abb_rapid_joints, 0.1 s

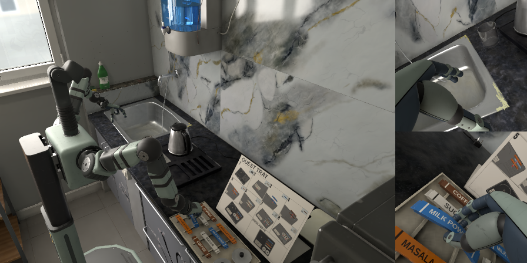R joints 142 45 -41 116 -34 7 -48, 386 -433 867, 2 20 -98, 100 -10 0, 16, tips 14 24 105, 18 53 106, 2 52 105, -8 34 55. L joints 142 21 -59 107 -64 -8 -16, 435 426 1011, 4 -36 -93, -99 -10 -1, 80, tips 12 7 104, 20 -86 105, 5 -86 105, -9 -34 55. Torso joints 737. Base. Camera -200 -1294 1928, 51 70 -50, 80 -60 -3
T_ROB_R: MoveAbsJ [142.4,44.7,-41.3,115.6,-34.3,6.9,-47.7], vmax, fine, tool0;
T_ROB_R: g_MoveTo 16.1;
T_ROB_R: Set_thumb [13.6,24.1,104.7];
T_ROB_R: Set_index [17.6,53.5,105.6];
T_ROB_R: Set_middle [2.4,52.1,105.1];
T_ROB_R: Set_ring [-8.5,33.8,55.4];
T_ROB_L: MoveAbsJ [141.6,20.7,-58.7,107.0,-64.4,-7.7,-16.1], vmax, fine, tool0;
T_ROB_L: g_MoveTo 80.1;
T_ROB_L: Set_thumb [12.5,6.8,104.4];
T_ROB_L: Set_index [19.6,-85.9,105.3];
T_ROB_L: Set_middle [5.1,-85.9,105.0];
T_ROB_L: Set_ring [-8.6,-33.7,55.0];
Set_torso [736.8];
Set_base [0.0,0.0,0.0];

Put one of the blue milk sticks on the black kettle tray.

T_ROB_R: MoveAbsJ [144.4,41.2,-40.9,116.5,-33.0,6.0,-44.3], vmax, fine, tool0;
T_ROB_R: g_MoveTo 14.7;
T_ROB_R: Set_thumb [13.6,24.6,104.6];
T_ROB_R: Set_index [17.6,53.0,105.5];
T_ROB_R: Set_middle [3.0,51.5,104.9];
T_ROB_R: Set_ring [-8.6,33.9,55.9];
T_ROB_L: MoveAbsJ [141.6,20.7,-58.6,106.9,-64.4,-7.7,-16.1], vmax, fine, tool0;
T_ROB_L: g_MoveTo 80.0;
T_ROB_L: Set_thumb [12.6,7.8,104.7];
T_ROB_L: Set_index [19.7,-85.2,105.3];
T_ROB_L: Set_middle [5.2,-86.3,105.0];
T_ROB_L: Set_ring [-8.6,-33.5,54.6];
